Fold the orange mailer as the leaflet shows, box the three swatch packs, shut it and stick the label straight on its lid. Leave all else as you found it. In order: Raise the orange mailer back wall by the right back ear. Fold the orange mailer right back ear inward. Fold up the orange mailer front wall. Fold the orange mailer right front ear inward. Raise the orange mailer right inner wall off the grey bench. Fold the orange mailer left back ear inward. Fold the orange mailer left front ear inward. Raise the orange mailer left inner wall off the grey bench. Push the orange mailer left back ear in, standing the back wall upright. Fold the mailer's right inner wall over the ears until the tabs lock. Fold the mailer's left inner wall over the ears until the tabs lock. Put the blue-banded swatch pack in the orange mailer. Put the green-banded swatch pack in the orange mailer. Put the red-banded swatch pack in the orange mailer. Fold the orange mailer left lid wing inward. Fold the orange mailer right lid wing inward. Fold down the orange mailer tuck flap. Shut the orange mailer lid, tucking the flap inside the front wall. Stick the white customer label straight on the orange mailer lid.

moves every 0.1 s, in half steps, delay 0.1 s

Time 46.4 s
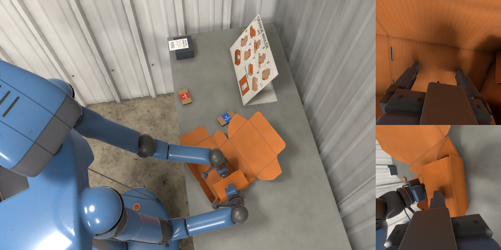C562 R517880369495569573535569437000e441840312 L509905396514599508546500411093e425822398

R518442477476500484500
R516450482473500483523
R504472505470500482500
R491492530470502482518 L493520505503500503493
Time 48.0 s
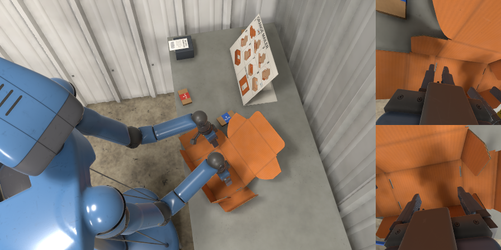C562 R510891385516599506549497413094e440838329 L501891431532594485547471417016e406834416

R495560502 L488490582479498483500
R498540501 L488492573482498484495
R497528499 L493496553486498489500
R496528495 L497500532491500495500
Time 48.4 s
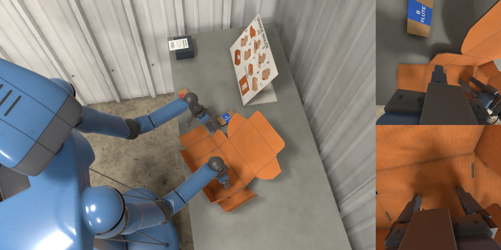C562 R509904386514599505549498413093e441837330 L499889449544585470543451424000e404832426

R496530495 L501500517497500497500
hold
hold
hold
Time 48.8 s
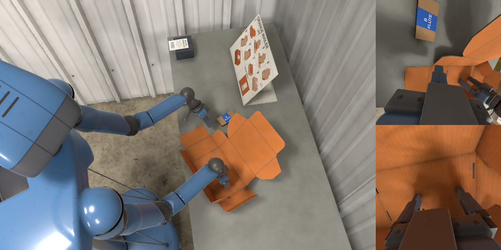C562 R509905386514599508549500413093e441838330 L498888453547582467541447426000e404831429

hold
hold
L505504502
L508506503
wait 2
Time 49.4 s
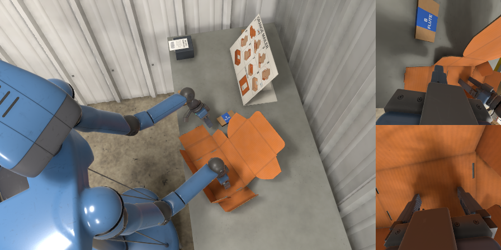C562 R509905386514599508549500413093e441838330 L498888453547582467542447426000e405831429

hold
L507516512
L516528521499502503500
L531538517
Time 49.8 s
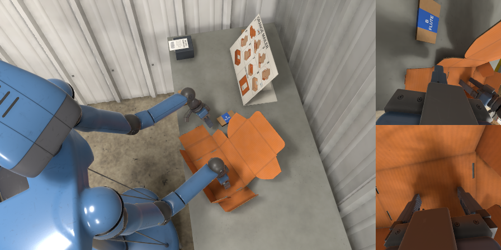C562 R509905386514599508549500413093e441838330 L498890454547582467541447426000e406831430

L541546508
L543546499
L540530478
L532512459
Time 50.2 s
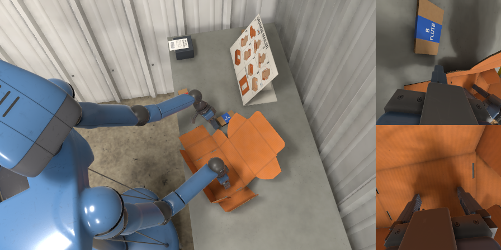C562 R509905386514599507549500413093e441838330 L507899455546582466541447426000e417821436

L511492456
L489476450
L477470449
L479470452
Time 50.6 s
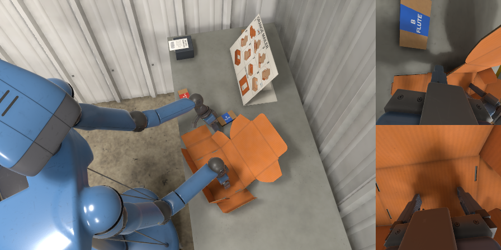C562 R508904386514599507550500413092e441838330 L507896449546583467541448426000e414825430

L484470454
L492474451
L504482450
L514488448
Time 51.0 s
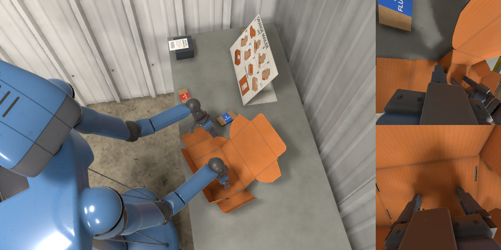C562 R508905386514599508549500413092e441838330 L504888436546583467541448426000e406833422

L525496447
L534504452
L541514460
L545522469
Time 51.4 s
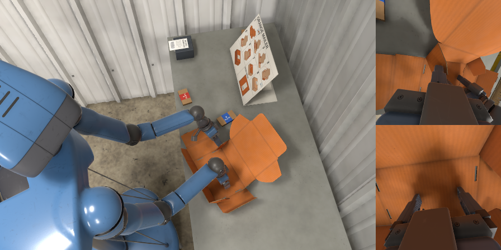C562 R508905386514599508549500413092e441838330 L509888425546583467541448426000e407833418

L540524482
L533522490
L518514496
hold
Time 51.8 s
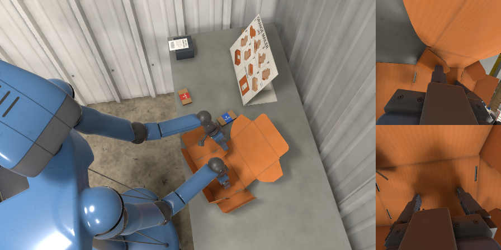C562 R508905386514599507549500413092e441838330 L516892421545583467541447426000e414829418

hold
L490490513
L476476524
L464468538
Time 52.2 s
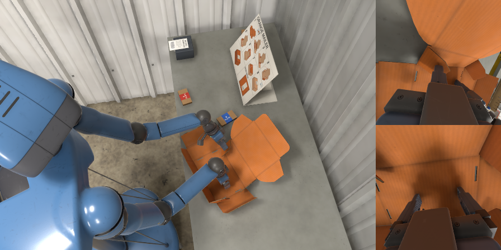C562 R508905386514599508549500413092e441838330 L514890422546583467541447426000e414829418

L457468552
L458478573
L456492583502500504500
L432504550508502509500
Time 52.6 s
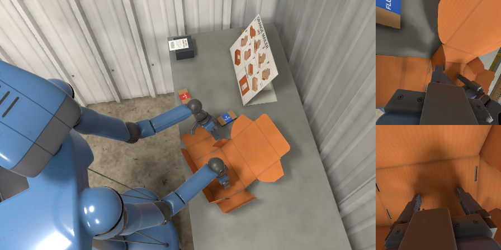C562 R508905386514599508549500413092e441838330 L504883435546583467541448426000e406833421

L409508507515502515500
L401510483517502519500
L399508474518504521500
L399510474518504521500
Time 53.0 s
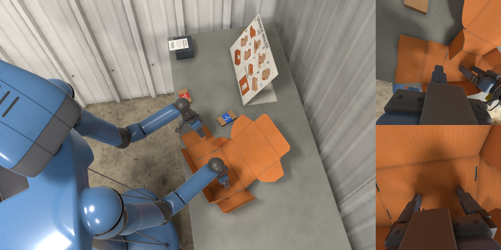C562 R508905386514599508549500413092e441838330 L484884437536590476545461420000e394839417

L399512474517502519500
L402520471516502517500
L407532467512502512500
L418548462506502508500
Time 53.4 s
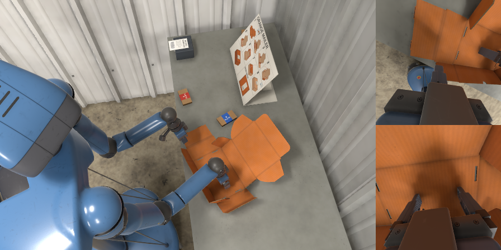C562 R508905386514599508549500413092e441838330 L464886431525596486548475416000e378844408

L436558458
L482548453
L529530457
L552504479
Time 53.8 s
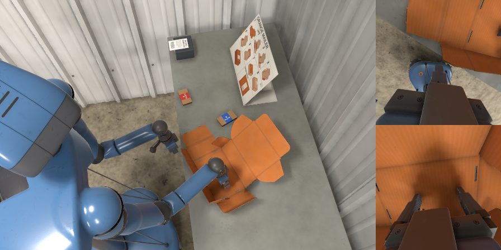C562 R508905386514599508549500413092e441838330 L452897420522597489548479414000e363845402

L557480505
L557470514
L556470513
L556474499
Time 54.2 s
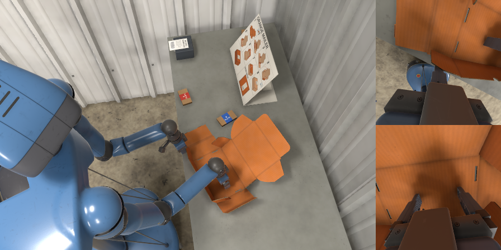C562 R508905386514599507549500413092e441838330 L463893420521597489548480415000e373844405

L557478486
L554482470
L548488459
L538498453
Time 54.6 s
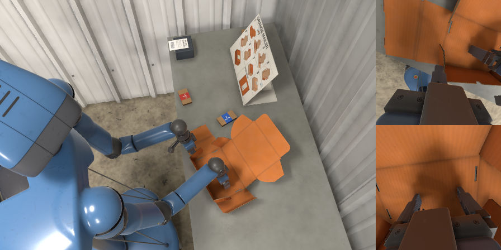C562 R508905386514599507549500413092e441838330 L473888417521597489548480415000e384843407

L531504447
L518508453
L509510466
L504508483
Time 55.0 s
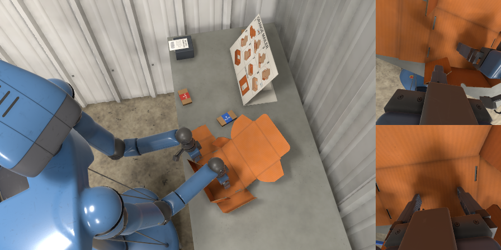C562 R508905386514599508549500413092e441838330 L479888405521597489548480414000e388842405

hold
hold
hold
L500492520
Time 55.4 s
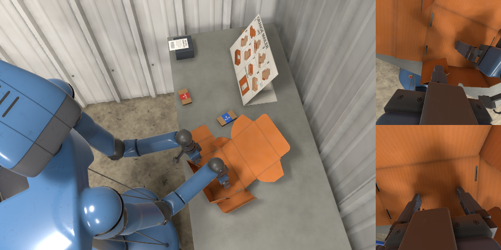C562 R508905386514599508549500413092e441838330 L479889404522597489548479414000e388842405

L494482540
L476478559
L460482572
L456494585502500504500
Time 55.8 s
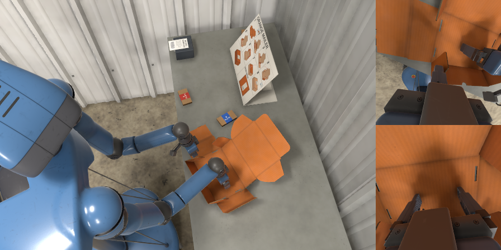C562 R508905386514599508549500413092e441838330 L475884413522597489548479415000e386842406

L462506593502500505500
L476518600504500509500
L489526603506502513500
L498528604508504514500
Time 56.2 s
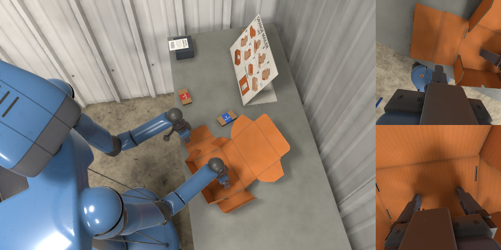C562 R508905386514599508549500413092e441838330 L467886434517598490548483414000e383843410

L499534601508506514500
L503548591509516516500
L509556575512524517500
L510548552511522515500
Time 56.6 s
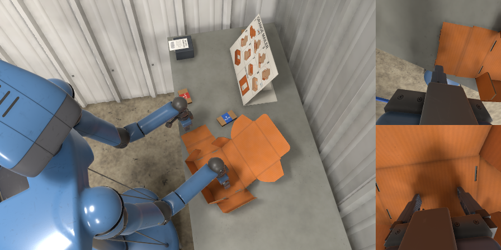C562 R508905386514599508549500413092e441838330 L466895454506600495541493409000e392839418

L507534532507514510500
L506520515504508505500
hold
hold
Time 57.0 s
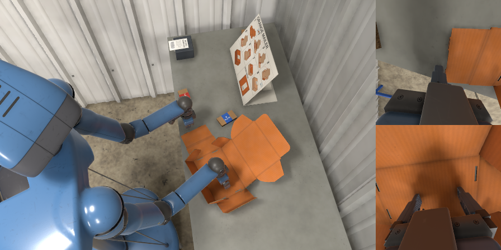C562 R508905386514599507549500413092e441838330 L467901460500600499532500405000e398836422

hold
hold
L516516502500504500500
L528528503500508500500
L527528501500506500500
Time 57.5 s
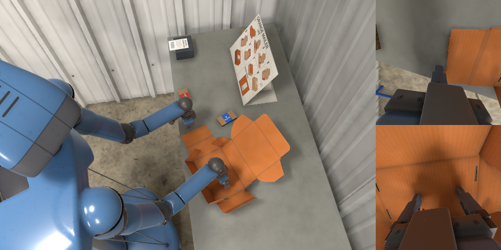C562 R508905386514599508549500413092e441838330 L468902460500600500531500405000e399836422

L516524497
R495528498 L511514491500502500500
R493528503 L511506486
L509502490
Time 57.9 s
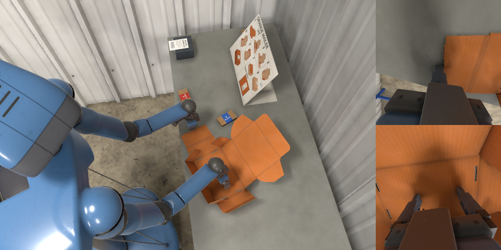C562 R508905386514599507549500413092e441838330 L472906459500600500528500404000e402834423

L509500492499500498500
L508498492501500488500
L508496492503502477500
L509496492506502469500
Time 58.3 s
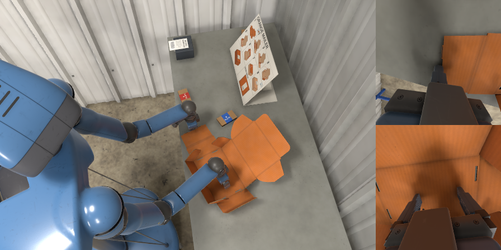C562 R508905386514599507550499413091e441838330 L472905459503600503529502404000e400836421

L509496492507500466500
L509496492506492469500
L508496492505480476500
L507496490498472486500
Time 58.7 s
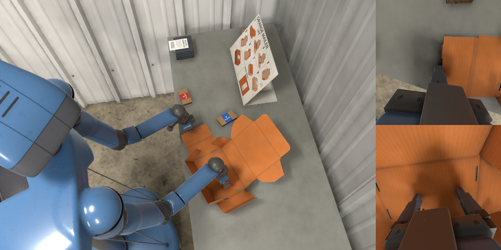C562 R508905386514599507549500413092e441838330 L472904459525596510532502405000e388841415

L507496490490470491500
L506498493479476492500
L506498493471484489500
L509492490469496485500
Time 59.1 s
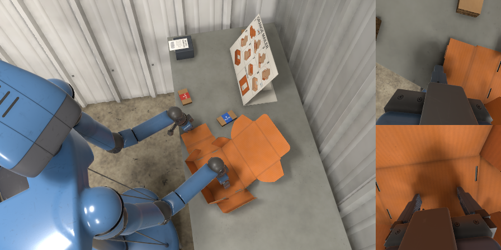C562 R508905386514599507549500413092e441838330 L472902458531594511551494414000e385842413

L512486484469508485500
R497528497 L516476476469516483500
R498528495 L519472468469518483500
R498528495 L517484469473512488500
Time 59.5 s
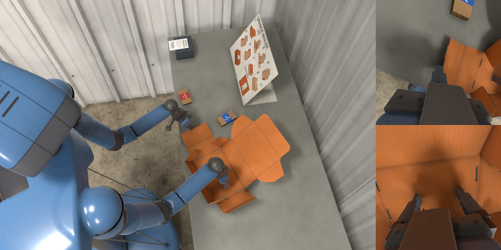C562 R508905386514599507549500413092e441838330 L473899456539592493548473417000e384842416

L517502473476504491500
L514506476476502491500
L513508481477502493500
L512512482479500492500
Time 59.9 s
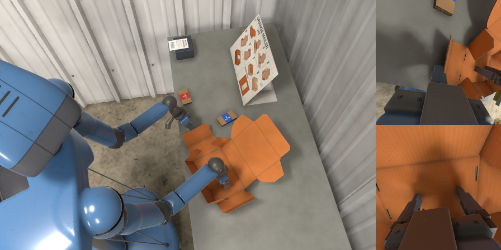C562 R508905386514599508550500413092e441838330 L476896450548583472538451422000e385841418

L512514482481500491500
L513520479481500491500
L515522474480500494500
L518504466482500495500
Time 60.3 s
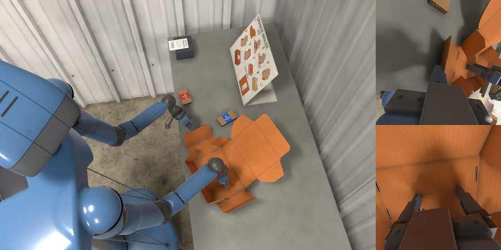C562 R508905386514599508550500413092e441838330 L477896448554574460534438430000e386840421

L523480457487502495500
L529462446492502497500
L531444447
L534448439
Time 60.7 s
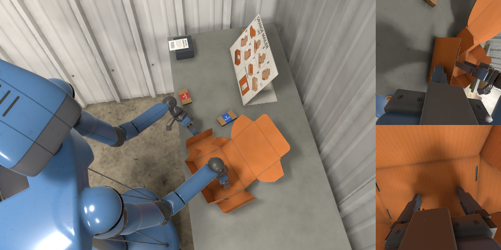C562 R508905386514599508549500413092e441838330 L481891440556568453532430436000e386841419

L538460433
L540476428
L540490428
L538506433
